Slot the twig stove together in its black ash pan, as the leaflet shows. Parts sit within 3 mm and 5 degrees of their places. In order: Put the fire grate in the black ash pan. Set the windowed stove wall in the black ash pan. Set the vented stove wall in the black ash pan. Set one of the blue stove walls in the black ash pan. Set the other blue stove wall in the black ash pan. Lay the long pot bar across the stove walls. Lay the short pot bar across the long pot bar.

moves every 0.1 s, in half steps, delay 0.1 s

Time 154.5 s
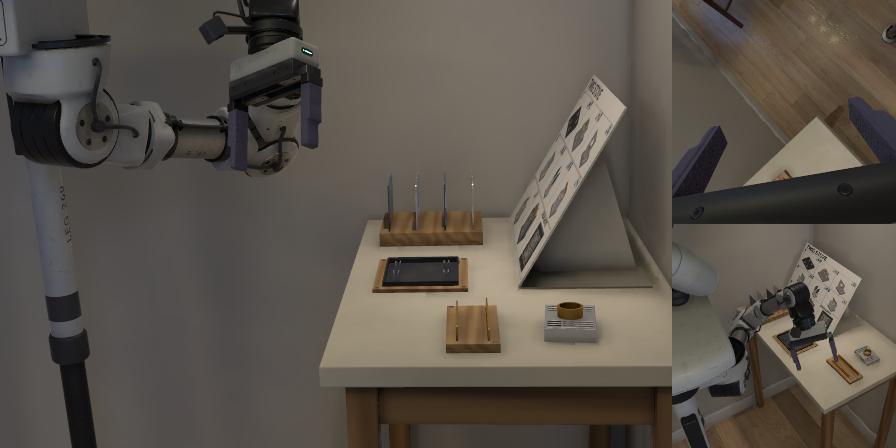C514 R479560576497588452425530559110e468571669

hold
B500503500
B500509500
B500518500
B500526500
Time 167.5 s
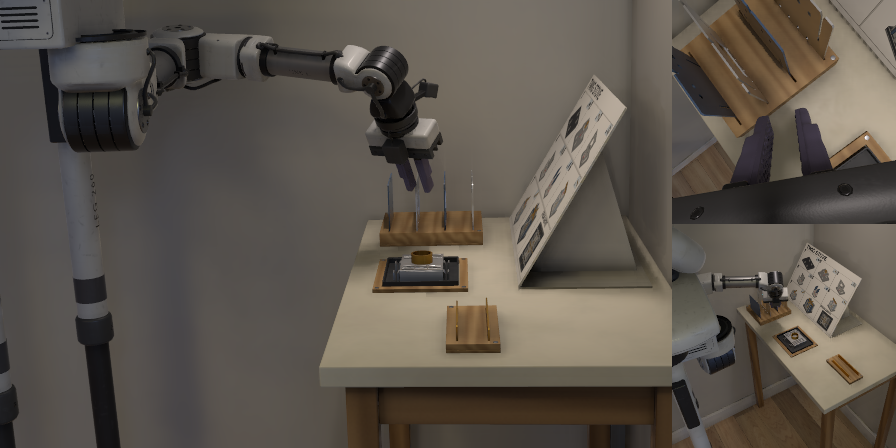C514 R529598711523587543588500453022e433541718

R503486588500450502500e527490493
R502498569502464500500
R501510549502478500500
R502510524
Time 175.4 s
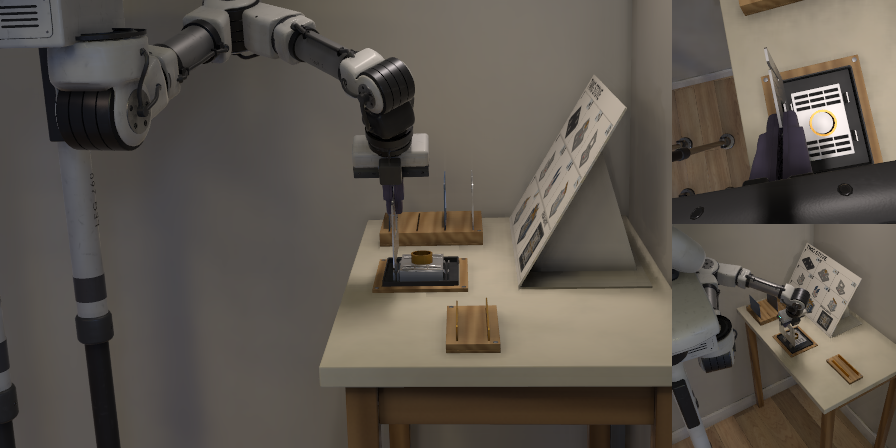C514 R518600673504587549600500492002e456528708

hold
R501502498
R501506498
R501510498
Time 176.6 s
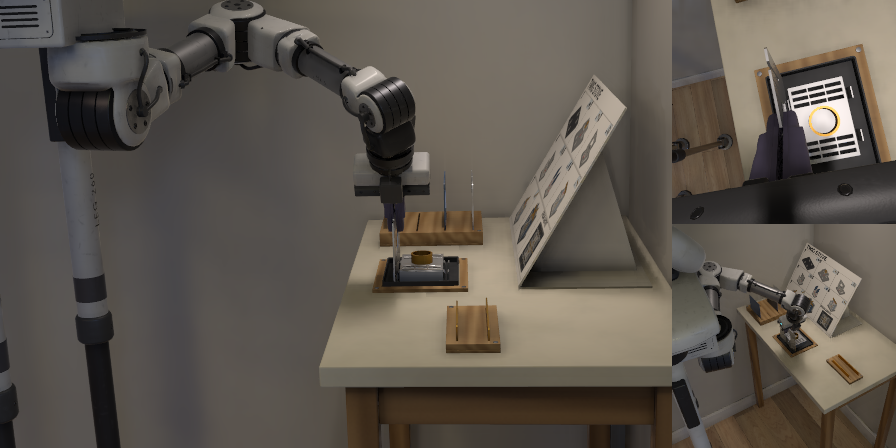C514 R518606672504587549600500491002e458532708

hold
R500500500500500500520
hold
hold
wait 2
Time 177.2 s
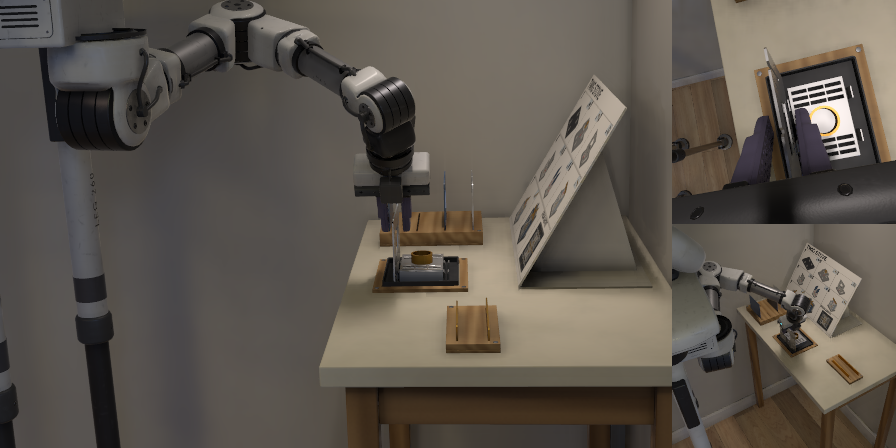C514 R518606672504587549600500491022e458532708

hold
R500488500
R500464500
R504444507
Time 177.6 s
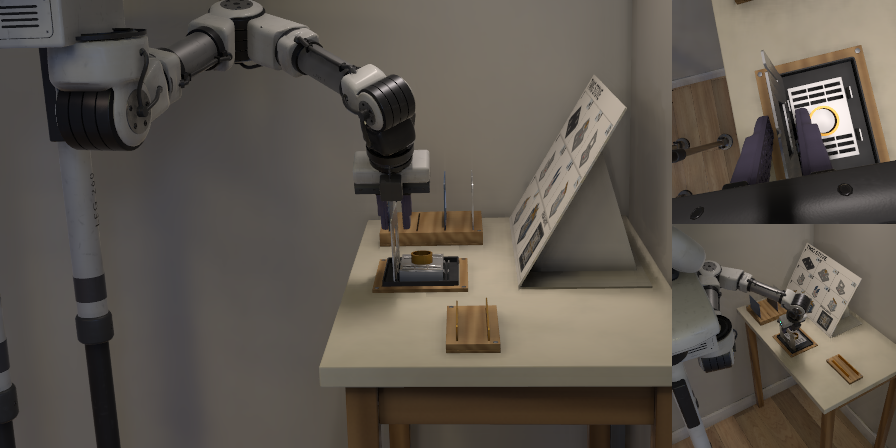C514 R518605672504587549600500491022e458532708

R513436520e481464498
R529448542e480470501
R545474569e482490504
R558496587502498500500e489506507
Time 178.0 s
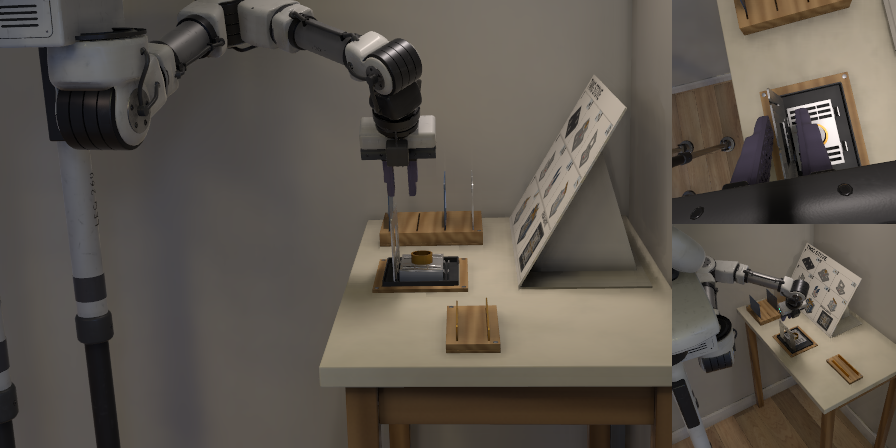C514 R522593678504587549600500491022e454525708

R561502592e497512505
R561502592502500500500e501512504
R562502594e508512500
R563504592502502500500
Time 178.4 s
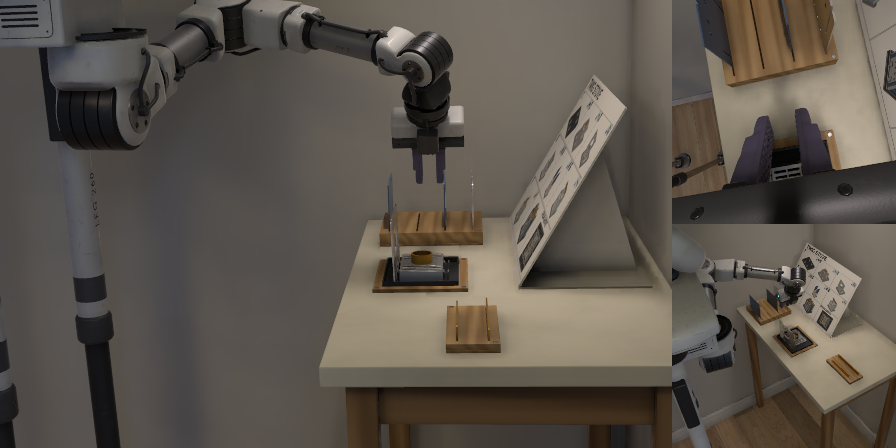C514 R534593698504587549600501492022e453527709

R563502592504502499500
R561504592
R561506590e532516488
R549514577502500500500
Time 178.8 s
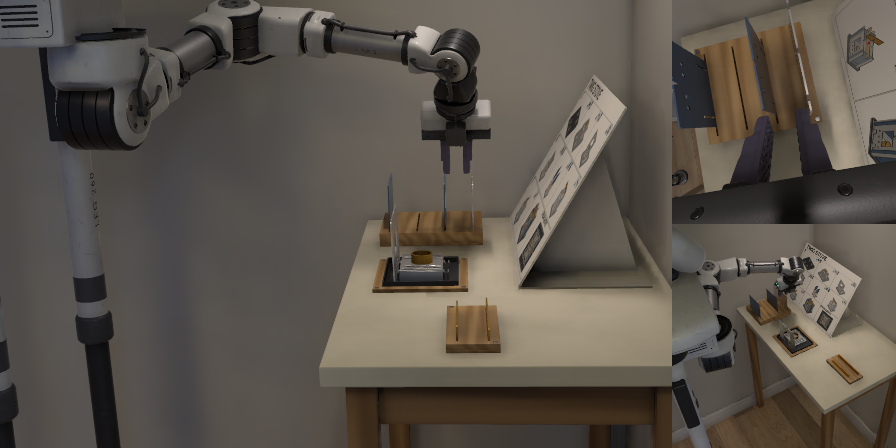C514 R547593719504586550600501491022e457531709

R534518556
R518518533
R507510513
hold
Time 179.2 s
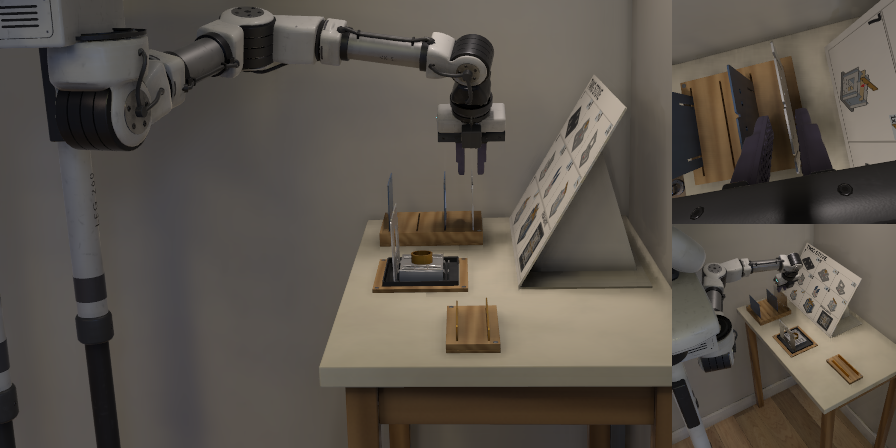C514 R553596729504586551600501491022e462535707

hold
hold
R502512508
R501524514
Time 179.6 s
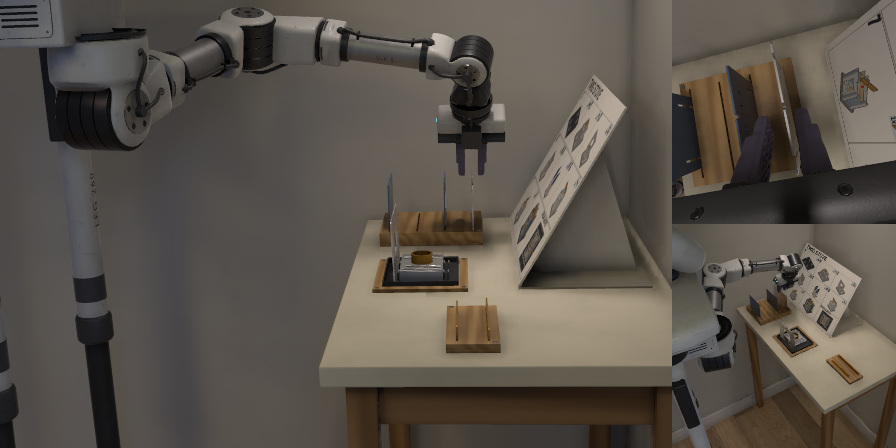C514 R553596729504586551600500491022e462535707

R502532518500500498500
R505534519
R502530518
R501524514
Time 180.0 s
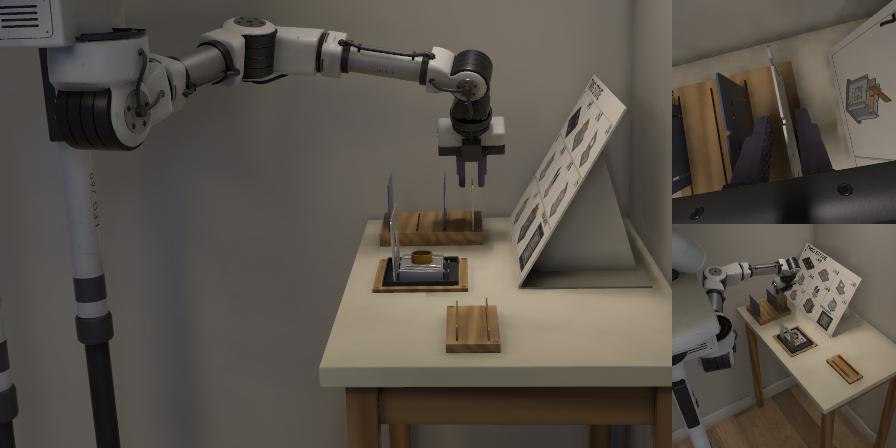C514 R553603734505586551600500491022e462539708

R502514508
hold
R500500500
R498500500502500500478
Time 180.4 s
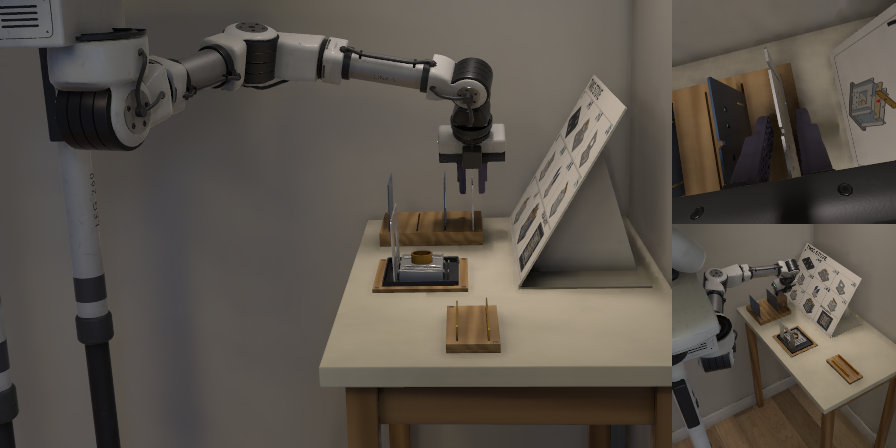C514 R554606735505586551600499491022e462541708

hold
hold
hold
hold
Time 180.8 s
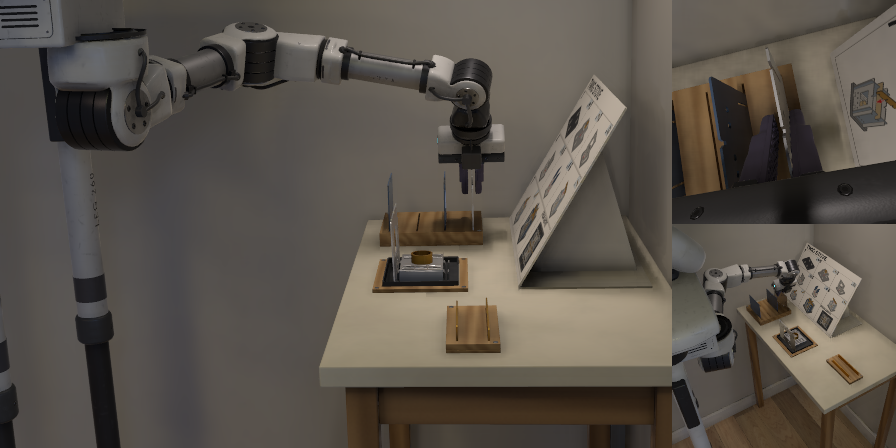C514 R553606735505586552600499491005e462541708

hold
R500496500
R500474500
R500448500e497468497
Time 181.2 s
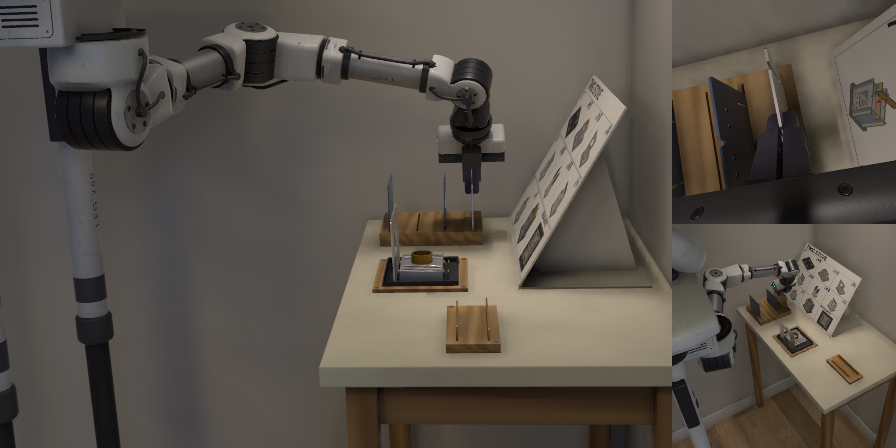C514 R554605735505586551600499491002e462541708

R498426492e495456495
R495418481e493458496
R486432450e489460497
R476452419e487462497
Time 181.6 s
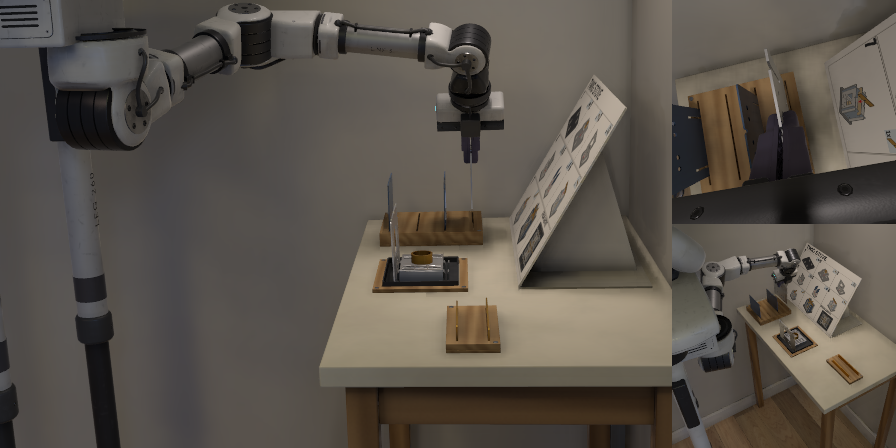C514 R553590732505586551600499491002e461534707

R472466400e489468497
R470472394e496470493
R468478393e502472489
R468480393e507476488
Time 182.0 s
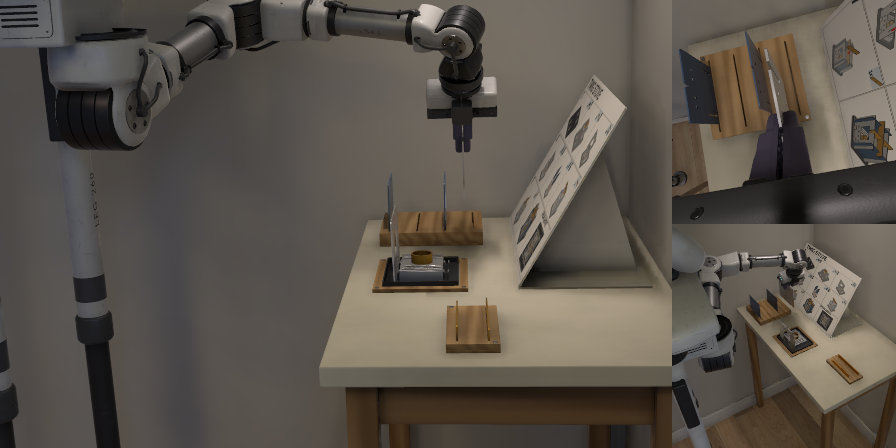C514 R547583710505585552600499491002e458526706

R468486391e515482484
R469494390e522484480
R470512392e528496481
R471534398e537510481
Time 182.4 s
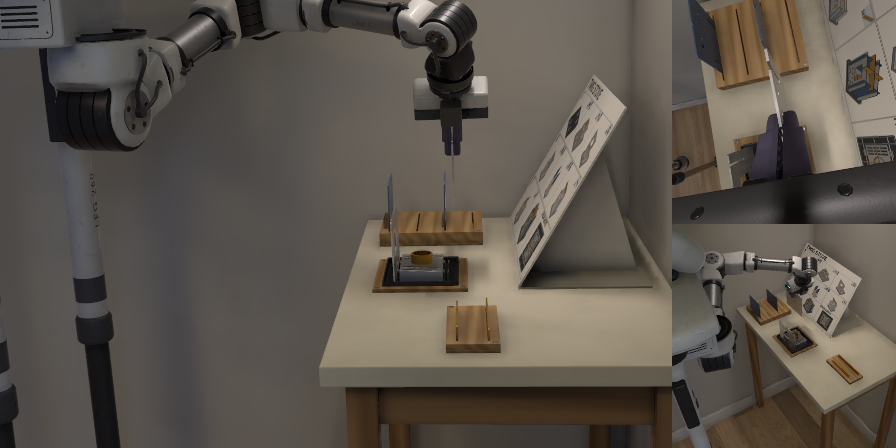C514 R541581687505585552600500491002e461522703

R476562417e537526485
R484582440e536538489
R490576467e526538496
R497556486498500500500e514526499
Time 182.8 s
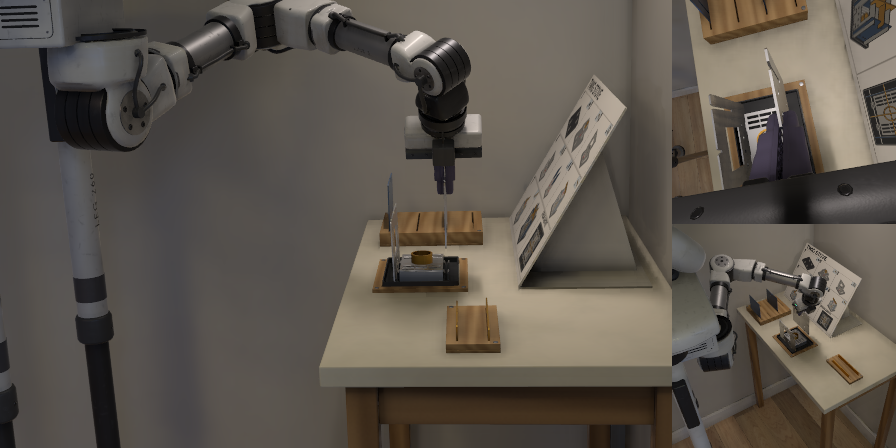C514 R537595671504585552600500491002e468526700

R499530496e506516501
hold
hold
hold
R498500499
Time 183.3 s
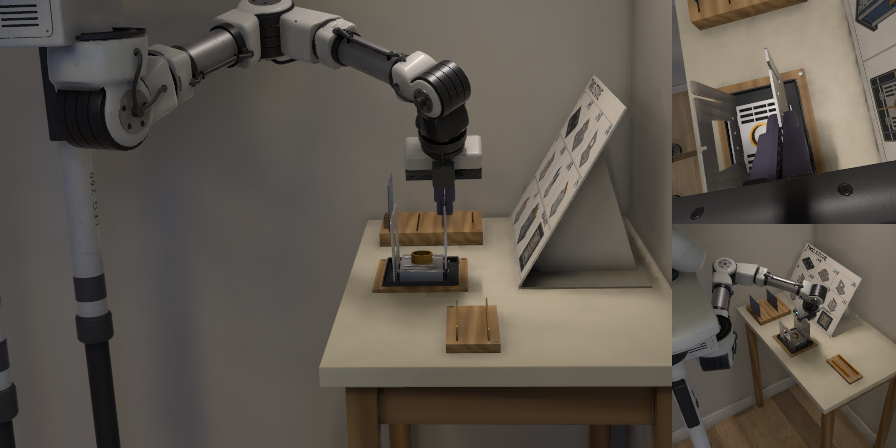C514 R537600671504586551600500492002e470530700

R498504499
R500508500
R500514500
R500518500
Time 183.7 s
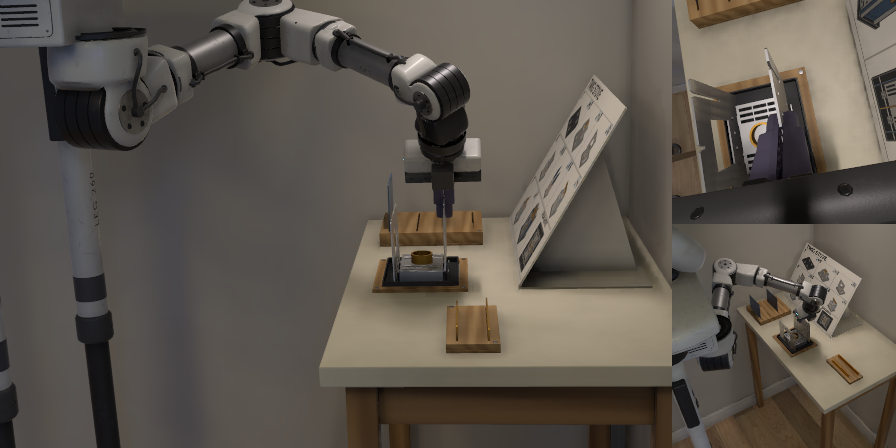C514 R537601671504586551600500492002e470531700

R500518498
R500516500502500500500
R500516500
R500510500
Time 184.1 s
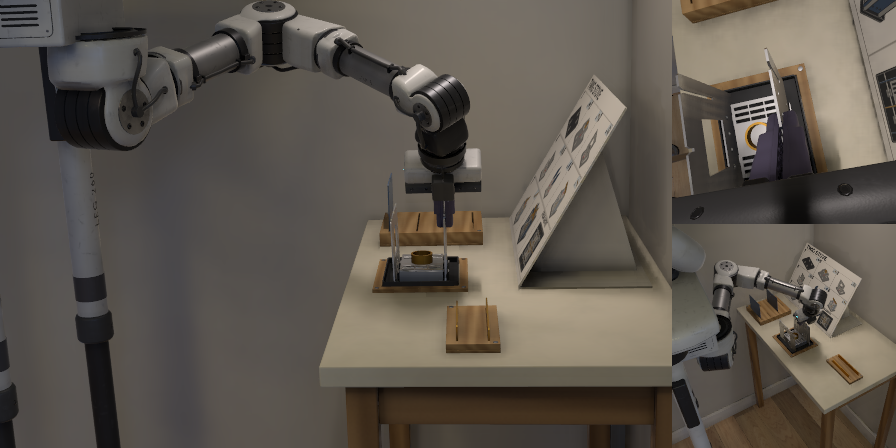C514 R537605671504585552600500492002e471533700

R500504498
hold
hold
R500500500500500500520
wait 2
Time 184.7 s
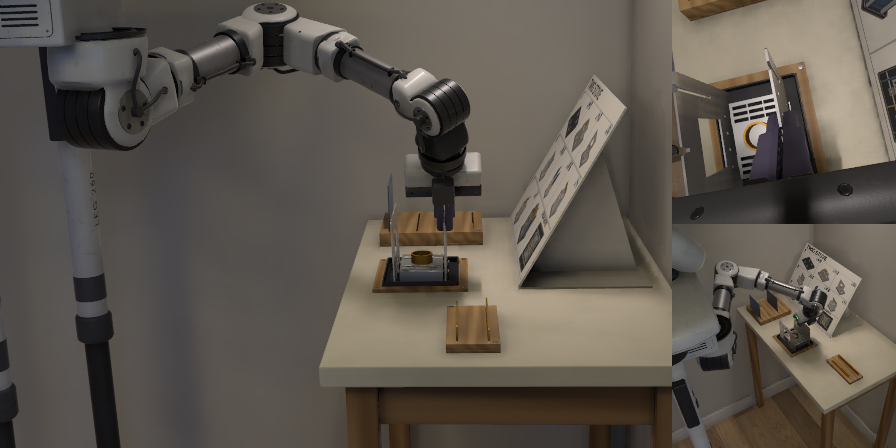C514 R537606671504585552600500492002e472534700

hold
hold
hold
R500488500
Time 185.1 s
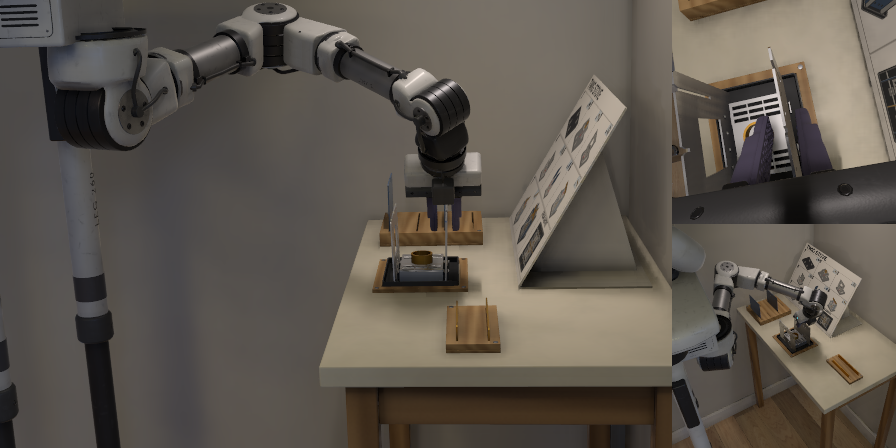C514 R537606670504585552600500492022e472534700

R500466500
R498446509
R495434522e473460507
R486446546499500502500e457466519
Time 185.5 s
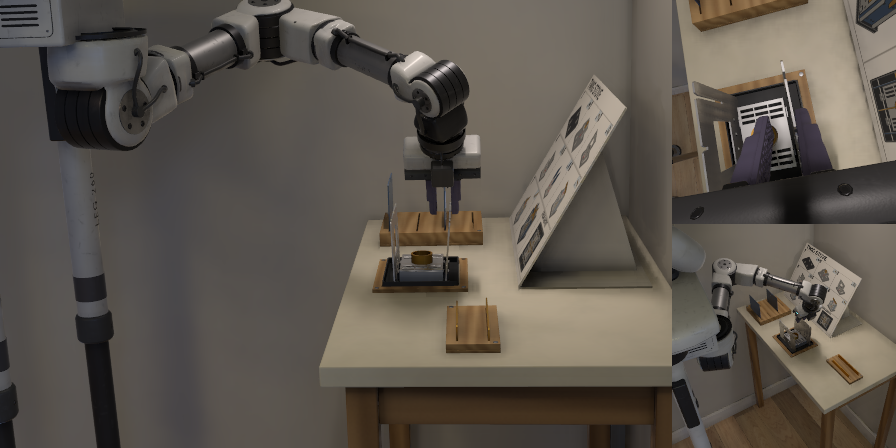C514 R536598672505585552600500492022e470531701

R477472575e438480533
R472494597498500500500e424492543
R469500604e421496540
R469500604498500500500e420498536
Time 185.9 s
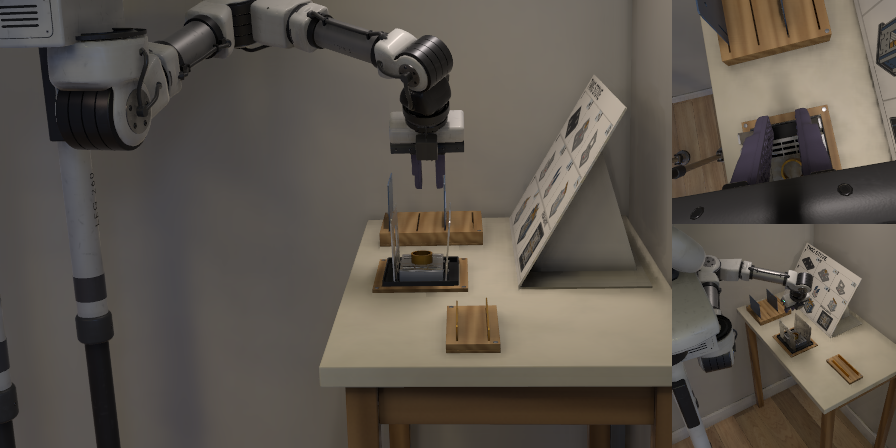C514 R531593688504586551600500491022e458526707

R469500604498500500500e423502531
R469502604e426502526
R469502604498500500500e429504521
R469502604e434506518
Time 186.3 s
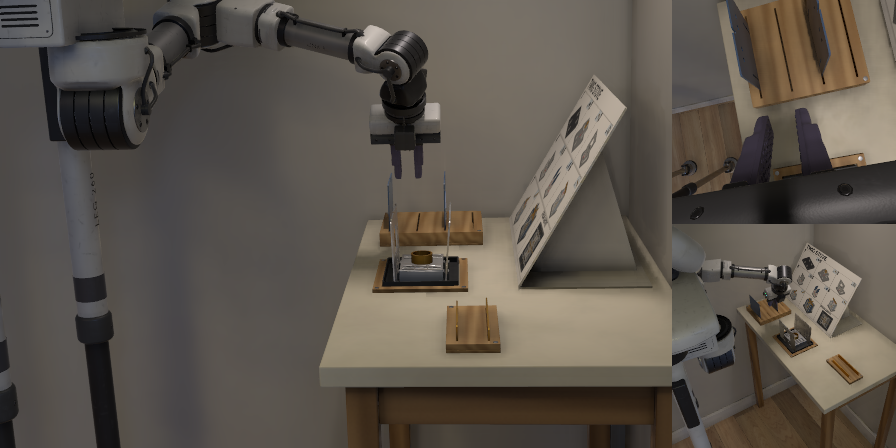C514 R524593710504587549600501491022e441526713

R471504602498500500500e442508514
R477510586e455510511
R486518561e473512507
R494518534
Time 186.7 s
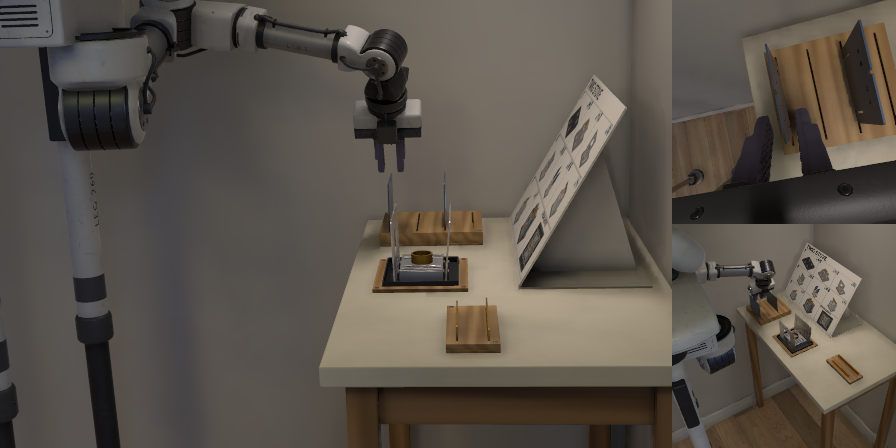C514 R518594730504588548600501491022e429528716

hold
hold
R500500500
R500500500
R501508504
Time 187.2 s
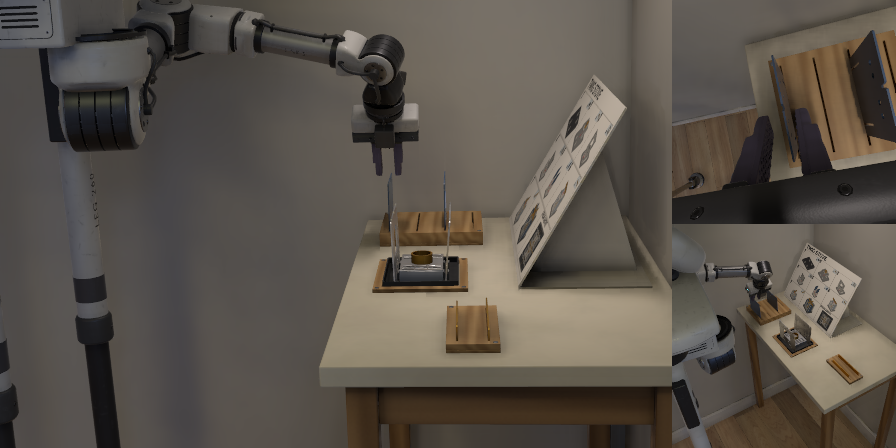C514 R517596733504587548600501491022e427529716

R502518508
R501528514
R502534518500500498500
R502536518
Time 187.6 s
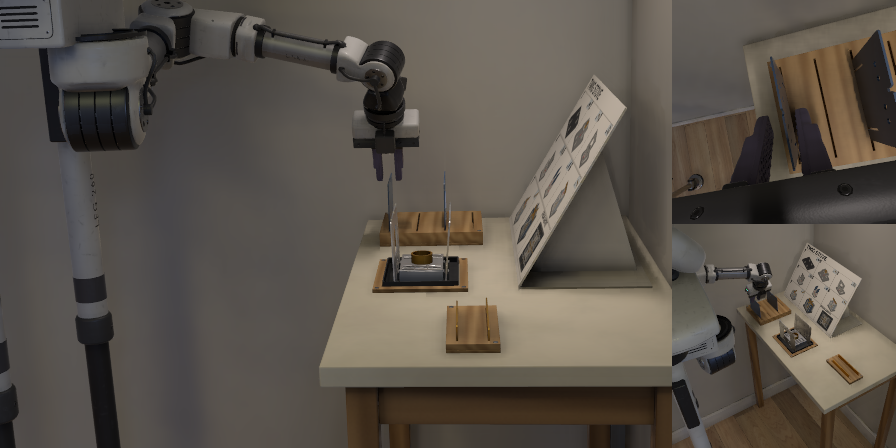C514 R517599735504587548600501491022e428531717

R502530516
R502520510500500500478
hold
hold
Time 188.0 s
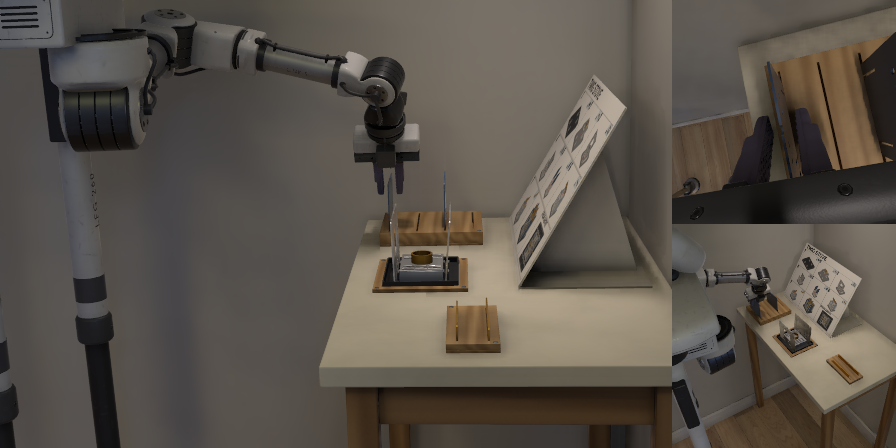C514 R518606738504588548600500491022e428535718

hold
hold
hold
R500488502
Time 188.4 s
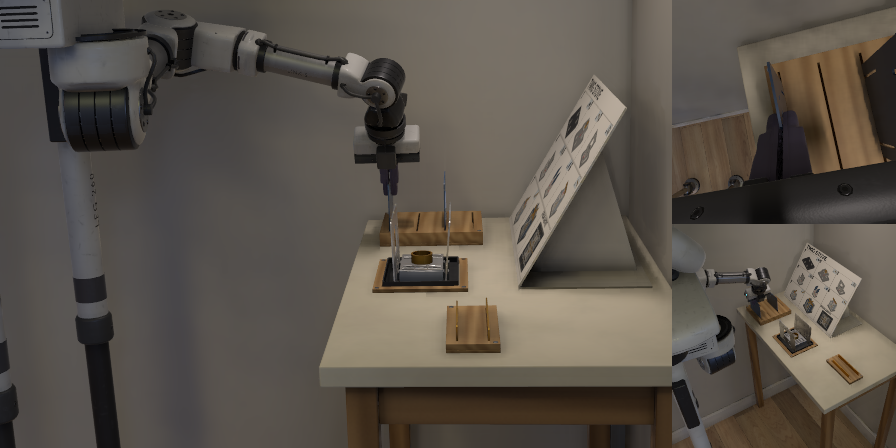C514 R518606738504588548600500491002e428535718

R500466502
R500442498e492466494
R501424494500502500500e492458492
R502418483500510500500e487456491
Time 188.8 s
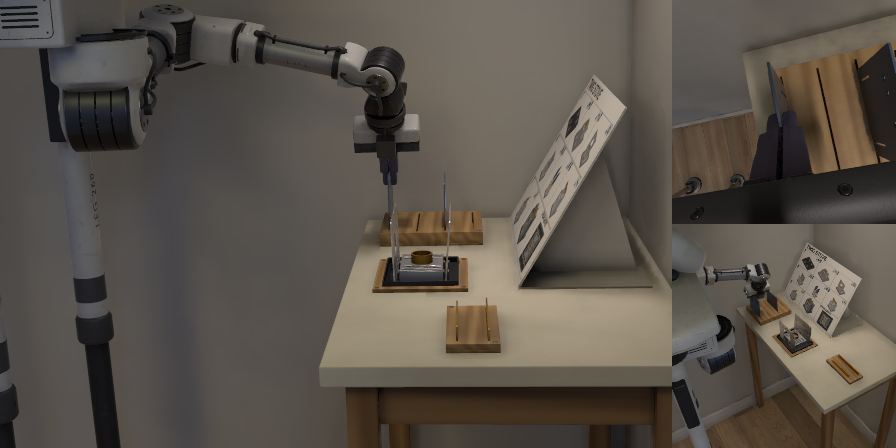C514 R518599738504588548600500491002e427532717

R504424466500520500500e483458490
R507434445500530500500
R511446425500540500500e479492499
R512462413500548500500e479518507
